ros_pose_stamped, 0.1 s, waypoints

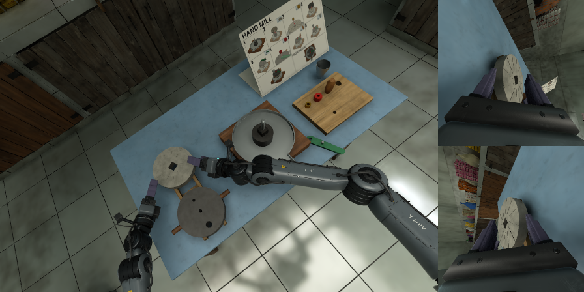R 794 24 94, 83 44 -36, -7 -56 -83, 62. L 815 227 91, 78 -55 -30, -7 -55 83, 62. Base. Camera 419 20 867, 42 -11 -90, -58 -79 -18
right_pose: {position: {x: 0.7940, y: 0.0244, z: 0.0937}, orientation: {x: -0.787, y: 0.247, z: -0.398, w: 0.402}}
right_gripper: {position: 0.0620}
left_pose: {position: {x: 0.8153, y: 0.2269, z: 0.0910}, orientation: {x: 0.785, y: 0.179, z: 0.398, w: 0.439}}
left_gripper: {position: 0.0620}
base: {forward: 0.0000, left: 0.0000, turn_left: 0.000}

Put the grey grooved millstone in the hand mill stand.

right_pose: {position: {x: 0.7940, y: 0.0244, z: 0.0737}, orientation: {x: -0.786, y: 0.248, z: -0.398, w: 0.402}}
left_pose: {position: {x: 0.8153, y: 0.2269, z: 0.0710}, orientation: {x: 0.785, y: 0.179, z: 0.398, w: 0.439}}
base: {forward: 0.0001, left: 0.0000, turn_left: 0.000}
